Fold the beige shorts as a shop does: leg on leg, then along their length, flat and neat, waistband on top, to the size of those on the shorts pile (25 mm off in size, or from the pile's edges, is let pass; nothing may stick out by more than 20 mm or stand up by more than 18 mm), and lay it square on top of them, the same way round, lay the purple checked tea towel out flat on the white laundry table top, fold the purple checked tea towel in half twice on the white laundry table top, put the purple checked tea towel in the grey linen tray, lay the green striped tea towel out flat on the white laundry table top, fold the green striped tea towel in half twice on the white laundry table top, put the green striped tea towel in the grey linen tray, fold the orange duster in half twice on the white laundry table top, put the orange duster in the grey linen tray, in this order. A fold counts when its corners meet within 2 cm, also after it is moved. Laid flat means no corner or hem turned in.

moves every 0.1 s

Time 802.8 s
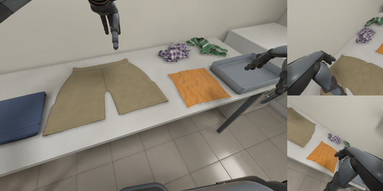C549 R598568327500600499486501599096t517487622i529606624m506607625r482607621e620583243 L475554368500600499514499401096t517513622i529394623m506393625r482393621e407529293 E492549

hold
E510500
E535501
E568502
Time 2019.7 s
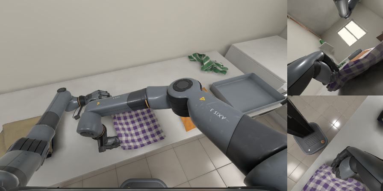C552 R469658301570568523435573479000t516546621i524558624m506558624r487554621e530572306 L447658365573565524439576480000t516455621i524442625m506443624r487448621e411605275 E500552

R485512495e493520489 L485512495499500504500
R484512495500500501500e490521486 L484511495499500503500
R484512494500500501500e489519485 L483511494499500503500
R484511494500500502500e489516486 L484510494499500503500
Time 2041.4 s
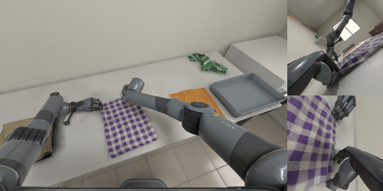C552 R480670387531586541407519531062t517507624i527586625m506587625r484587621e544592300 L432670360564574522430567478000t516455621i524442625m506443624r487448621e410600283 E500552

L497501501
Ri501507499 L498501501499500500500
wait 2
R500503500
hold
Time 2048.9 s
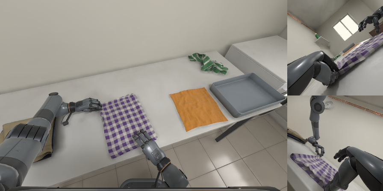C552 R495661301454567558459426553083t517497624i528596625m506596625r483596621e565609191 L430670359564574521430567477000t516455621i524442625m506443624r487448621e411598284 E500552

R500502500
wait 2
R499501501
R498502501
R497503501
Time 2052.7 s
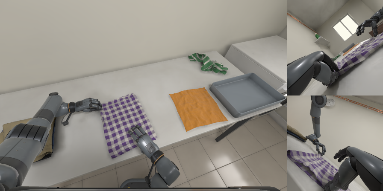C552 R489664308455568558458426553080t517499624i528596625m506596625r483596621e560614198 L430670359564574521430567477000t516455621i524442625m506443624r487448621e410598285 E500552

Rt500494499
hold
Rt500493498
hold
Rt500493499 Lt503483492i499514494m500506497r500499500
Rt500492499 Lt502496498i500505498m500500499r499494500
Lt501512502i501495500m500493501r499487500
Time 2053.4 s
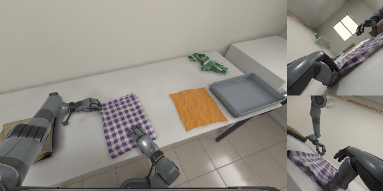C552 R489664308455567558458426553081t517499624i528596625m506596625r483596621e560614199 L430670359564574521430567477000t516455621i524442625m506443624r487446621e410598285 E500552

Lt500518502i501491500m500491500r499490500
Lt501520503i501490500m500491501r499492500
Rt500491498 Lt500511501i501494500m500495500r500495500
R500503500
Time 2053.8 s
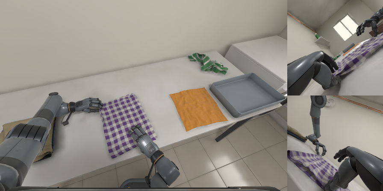C552 R489664309455567558459426553081t517499624i528596625m506596625r483596621e560614199 L430670359564574521430567477020t517470623i525433624m506433624r486435621e410598285 E500552

hold
Rt499491497 Lt499505501
Rt499491497 Lt499506501
Lm500501500
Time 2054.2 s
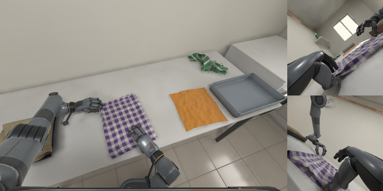C552 R489664309455567558459426553083t517497623i528596625m506596625r483596621e560614199 L430670359564574521430567477021t517470623i525433624m506433624r486433621e410598285 E500552

Rt500491498 Lt499507501
Lt499507502
R501504499 Lt499508502
hold
L499501500500500501500t499509502
L497501499499500502500
Rt500492498 L494502498498500504500
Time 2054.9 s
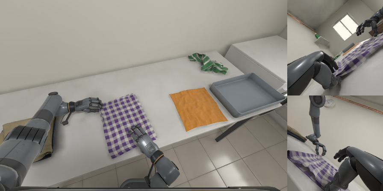C552 R489664309454567559459426553082t517497623i528596625m506596625r483596621e560614199 L430670359563575521429566477021t517471624i525433624m506434624r486433621e409599283 E500552

L492502497498500506500t498509501
Rt500493499 L491501497498500507500t498510501
Rt500494499 L491501497498500507500
L491501497498500507500t499510501
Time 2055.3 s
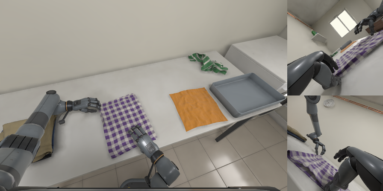C552 R489664309454567559459426553082t517498623i528596625m506596625r483596621e560614199 L427669358557580519424560475022t517472624i525433624m506434624r486433621e405601276 E500552

L491502497497500507500t499509501
R500503500 L491502497497499507500
Rt500494499 L492501497498499506500
R500504500 L494501497499500504500
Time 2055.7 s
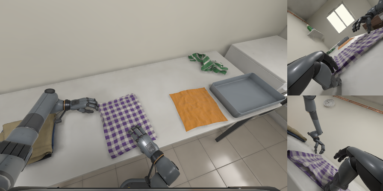C552 R489664309455567558459426553082t517498623i528596625m506596625r483596621e560614199 L423669357548586516418551473025t516474624i525433624m506434624r486433621e401601271 E500552

L496502498499500503500t500506500
L497502500499500503500t500505500
R500503500 L498502500t500504500
hold
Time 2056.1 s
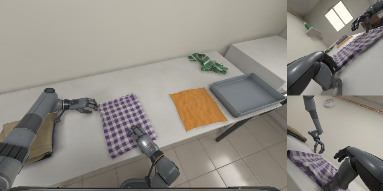C552 R489664309455567558459426553081t517498624i528596625m506596625r483596621e560614199 L421669356544589515416547472026t516476624i525433624m506434624r486433621e400601270 E500552

R500504500 Lt500502500
hold
L499497499499500501500t500497500i500501500
R500503500 L499488497499500503500t501493499i500502500m500501500
L499478495498500506500t501493499
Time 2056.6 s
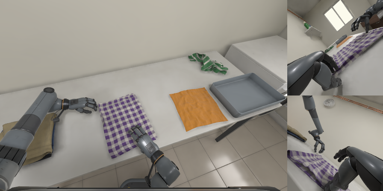C552 R490664308455568558458426553081t517498624i528596625m506596625r483596621e560614198 L421667355542590514415544472024t517474623i525434624m506434624r486433621e398600267 E500552

L500469491497500508500t500497500i500501500m500499500r500499500e475487475
Rt499493499 L503468488497500509500t500504500i500497500m500497500r500498500
L505473486496501510500t500506500i500496500m500496500r500498500
L506481485496501509500t500505500i500496500r500498500
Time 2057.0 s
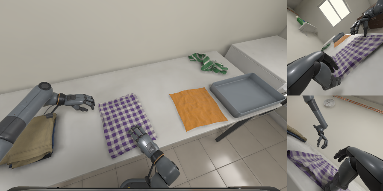C552 R489664309455567558458426553081t517498624i528596625m506596625r483596621e560614199 L421656351531595510410533471023t517472623i525433624m506433624r486432621e387594257 E500552

Rt500493498 L508491484498500506500m500498500
L510497482499500504500r500499500
Rt500493498 L512498479499500504500
L516498477498500504500t500501500i500499500m500499500r500499500
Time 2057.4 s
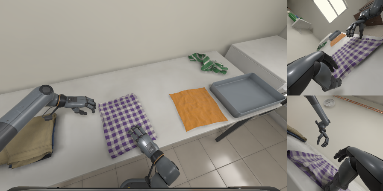C552 R489664308455567558458426553082t517498623i528596625m506596625r483596621e560614198 L425652343522597507407523470029t517476623i526430624m506430624r485430621e383590249 E500552

L518498475498500503500
L520499473499500503500
Rt500494499 L521499472499500503500e492487482
L522499472499500504500t500501500
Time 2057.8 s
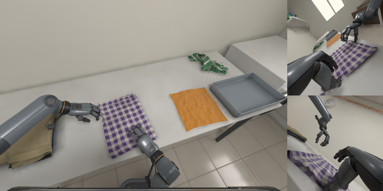C552 R489664309455567558458426553082t517498623i528596625m506596625r483596621e560614199 L434651330515599505406516469031t517477623i526430624m506429624r485429621e380586240 E500552

Rt500495499 L523499472499500504500
L523500471499501503500i500499500m500499500r500499500
L522500472499501503500
Rt500495499 L521500473498500503500
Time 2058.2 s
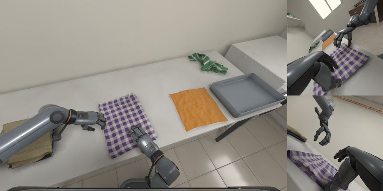C552 R489664309455567558458426553082t517498623i528596625m506596625r483596621e560614199 L443651317510599504405510470032t517477623i526429624m506429624r485429621e377581234 E500552

L520500474498500503500
R500504500t500496499 L519501475499500503500
L518504476
R500503500 L516510477500500501500
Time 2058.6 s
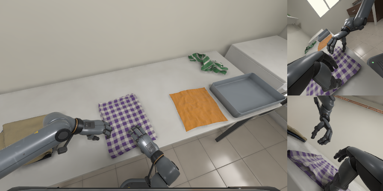C552 R489664309455567558458426553081t517498623i528596625m506596625r483596621e560614199 L452652305506600502405506469032t517477623i526429624m506428624r485428621e377580229 E500552

R500503500 L515516478
Rt500496500 L514518480
Rt500497500 L512519482
L510517486
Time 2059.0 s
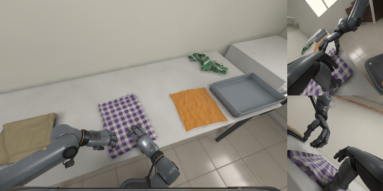C552 R490664308455567558458426553081t517499623i528596625m506596625r483596621e560614199 L458659296505600502405506469032t517477623i526429624m506428624r485428621e380584224 E500552

L507513490
L504507494
L502503498
hold
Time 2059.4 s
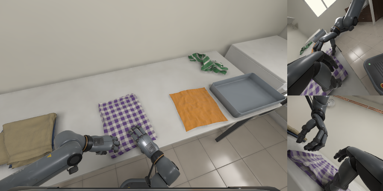C552 R490664308455567558458426553080t517499624i528596625m506596625r483596621e560614199 L460663293505600502405506469032t517477623i526429624m506428624r485428621e382586222 E500552

Rt500495499
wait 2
L499502500
L499504500
L500506500499500501500
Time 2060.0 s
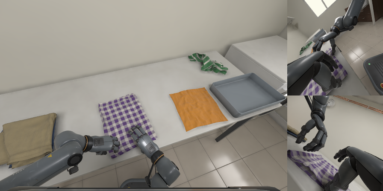C552 R490664308455567558458426553080t517499623i528596625m506596625r483596621e560614199 L460664293505600502405506469032t517477623i526429624m506428624r485428621e382586222 E500552

Rt500495500 L500507501
L500507501
L500507501
R500504500t500494499 L500507501500500501500
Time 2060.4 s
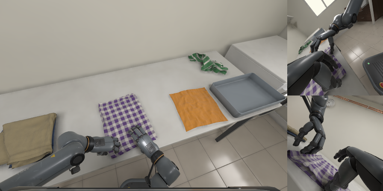C552 R490664308455567558458426553080t517499624i528596625m506596625r483596621e560614199 L460667293504600501405505469032t517477623i526429624m506428624r485428621e383588222 E500552

L500507500
L500507500
R500503500t500493499 L500506501
Rt499492498 L499506501499500501500
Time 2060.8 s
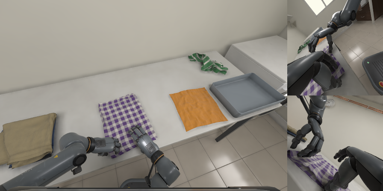C552 R490664308455567558458426553080t517499624i528596625m506596625r483596621e560614199 L460670293504600501405504469032t517477623i526429624m506428624r485428621e384590222 E500552

L499505500
L500503500
Rt499492498
Rt500492498 L501501501
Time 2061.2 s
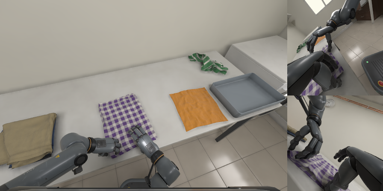C552 R489664308455567558459426553081t517498624i528596625m506596625r483596621e560614198 L460671293503600500405503469032t517477623i526429624m506428624r485428621e384591223 E500552

hold
L500500500
hold
Rt500493499 Lr500502500
L499500500t500495500i500502500m500501500
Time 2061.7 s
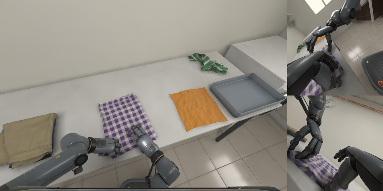C552 R489664308455567558459426553082t517498623i528596625m506596625r483596621e560614198 L460671293503600500405503469032t517477623i526429624m506428624r485429621e384591223 E500552

Rt500494499 Lt500500501i500499500m500501500
Lt500495500i500502500m500502500
Lt500500501r500502500
Lt500498500i500501500
L499500500t501494499i500503500m500502500r500503500
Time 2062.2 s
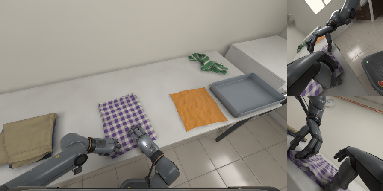C552 R489664308455567558459426553081t517498624i528596625m506596625r483596621e560614198 L459671293503600500405503469027t517474624i526430624m506430624r486432621e384591223 E500552

Lt500498500i500503500m500503500
L499500500t500495499i500502500m500501500
Lt499502500m500502500
Lt500498500i500501500m500501500r500504500
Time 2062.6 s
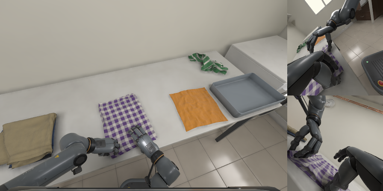C552 R490664308455567558459426553081t517498624i528596625m506596625r483596621e560614198 L459671293503600500405503469021t517470623i525433624m506432624r486433621e384590223 E500552

Lt500501500i500502500m500502500r500502500
Lt500499500i500501500m500501500r500504500
L499500500t501494499i500503500m500502500
Lt500501500i500499500m500499500r500501500
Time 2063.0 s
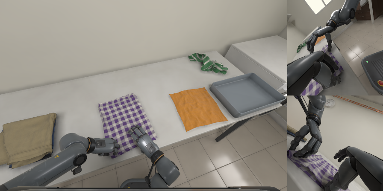C552 R489664308455567558459426553081t517498624i528596625m506596625r483596621e560614198 L459671293503600500405503469017t517468623i525435624m506435624r486438621e384590223 E500552

Lt500497500i500502500m500501500r500502500
Lt500494498i500504499m500503499r500502500
Rt500493499 Lt501487496i499508498m500505498
Lt501487496i499508498m500505499r500502500
L499500500t501492498i500505499
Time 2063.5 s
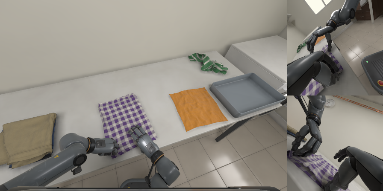C552 R489664308455567558459426553081t517498624i528596625m506596625r483596621e560614198 L459671293503600500405503469002t518458620i525441623m506438623r486440621e384590223 E500552

Lt501495499i500503499m500502500r500502500
Lt501495499i500504499m500502500r500502500
L500500500t501493498i500506499m500503500r500502500
Rt500492498 L499500500m500503499r500502500
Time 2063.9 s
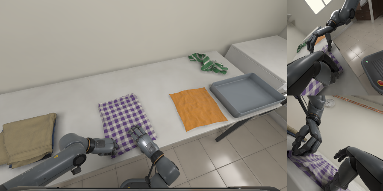C552 R489664308455567558459426553081t517498624i528596625m506596625r483596621e560614198 L458671293503600500405503469000t518456620i525442624m506442623r486442621e384590222 E500552

Lt501490496i499509497m500504499r500502500
L499500500t501489496i499509497r500503500
Lt502486494i499511496m500504499
L499500499t502483492i499513495m500504498
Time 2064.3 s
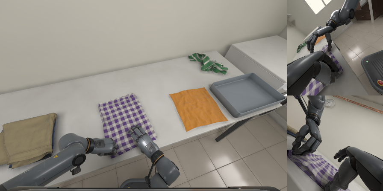C552 R490664308455567558459426553082t517498623i528596625m506596625r483596621e560614198 L458671293503600500405503469000t518456621i525442624m506444623r487445621e383589222 E500552

Lt502482492i499514495m500505499
Lr500501500
Lm500505498
Lt503481491i499515494m500506497r500502500
Rt500493499
Lm500506498
hold
Lt504481491
Rt500493498
Lr500501500
hold
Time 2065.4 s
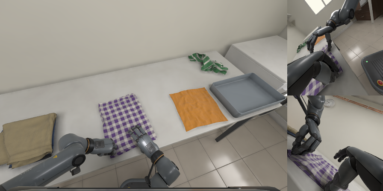C552 R489664308455567558459426553082t517498623i528596625m506596625r483596621e560614198 L458671292503600500405503469000t516455621i524443624m506445624r487448621e383589222 E500552

Li499515494
hold
hold
Rt500494499 Lt504480490m500506497
hold
Rt500495499
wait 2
Rt500495499 L500499500
L499499500
Rt500496499
R500504500 L498500500
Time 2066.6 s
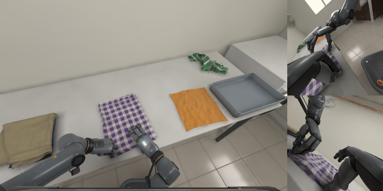C552 R490664308455567558458426553081t517498623i528596625m506596625r483596621e560614198 L458671292503600500405503469000t516455621i524443624m506445623r487448621e383589222 E500552

L498499499
R500503500t500496500 L498499499
Rt500497500
L498500500
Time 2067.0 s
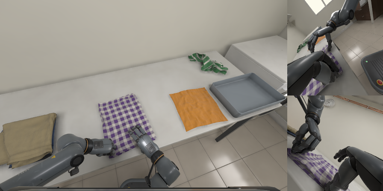C552 R490664308455567558458426553081t517499623i528596625m506596625r483596621e560614199 L457671292503600500405503469000t516455621i524443624m506445623r487448621e382588222 E500552

hold
L498499500
L498499500
Rt500496500 L498500500
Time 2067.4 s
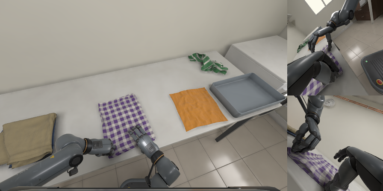C552 R490664308455568558458426553080t517500623i528596625m506596625r483596621e560614198 L456670292503600500405503469000t516455621i524443624m506445623r487448621e382587222 E500552

Rt500495500 L499500500
hold
R500504500t500495499
Rt500494499
hold
Rt500493499
Rt500492498
R500503500
hold
R500500500t500492498
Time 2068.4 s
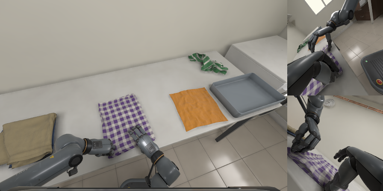C552 R490664308455567558458426553081t517499624i528596625m506596625r483596621e560614198 L456670292503600500405503469000t516455621i524443624m506445623r487448621e382587222 E500552

R500500500
R500500500
R500501501
R499501502t499496500
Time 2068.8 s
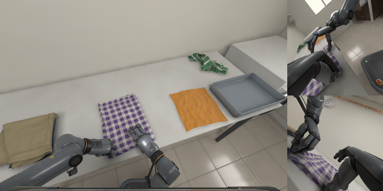C552 R489663309455567558458426553085t517495623i528596625m506596625r483596621e560614198 L456670292503600500405503469000t516455621i524443624m506445623r487448621e382587222 E500552

R499501503t499498500
R499502503t499500500
hold
R500504501t499500500
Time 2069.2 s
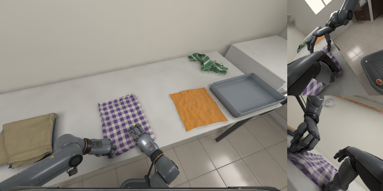C552 R489664309455568558458426553083t517496623i528596625m506596625r483596621e560615199 L456670292503600500405503469000t516455621i524443624m506445623r487448621e382587222 E500552

Rt499500500
hold
Rt500499500
R500502501
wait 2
R500503500t500498500
hold
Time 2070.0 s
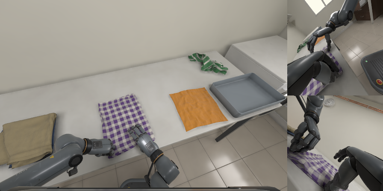C552 R489664309455568558458426553081t517499624i528596625m506596625r483596621e560615199 L456670292503600500405503469000t516455621i524443624m506445623r487448621e382587222 E500552

Rt500497500
R500503501
Rt500496499
hold
Rt499495499
hold
Rt499495499
Rt499494499
hold
R500504500
hold
R501504501t499494498
R502503501t500493498
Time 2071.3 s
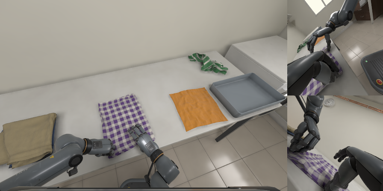C552 R489664310455568558458426553081t517498624i528596625m506596625r483596621e560615200 L456670292503600500405503469000t516455621i524443624m506445623r487448621e382587222 E500552

R502503501t499493498
R502503501
hold
R503503501
hold
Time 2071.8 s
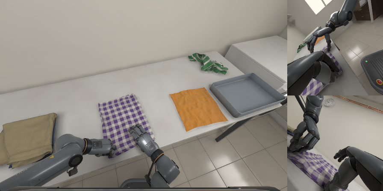C552 R490664310455567558459426553081t518498623i528596625m506596625r483596621e561615200 L456670292503600500405503469000t516455621i524443624m506445623r487448621e382587222 E500552

Rt497494499
R502503500
hold
R502504500
hold
R502503501t497493498
hold
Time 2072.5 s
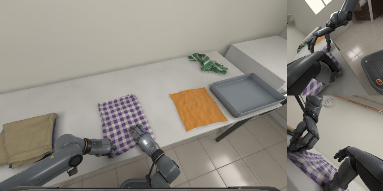C552 R490664310454567558459426553081t518499624i528596625m506596625r483596621e561615200 L456670292503600500405503469000t516455621i524443624m506445623r487448621e382587222 E500552

hold
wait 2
R501502499
R502502497t497494499
R502501495
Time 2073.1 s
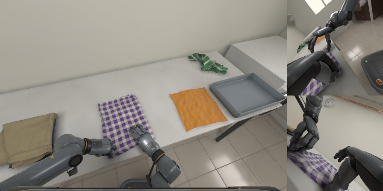C552 R491664309455567558459426553081t516498623i528596625m506596625r483596621e561615199 L456670292503600500405503469000t516455621i524443624m506445623r487448621e382587222 E500552

R503500493
R503499492t500495499
R502499493
R503499494
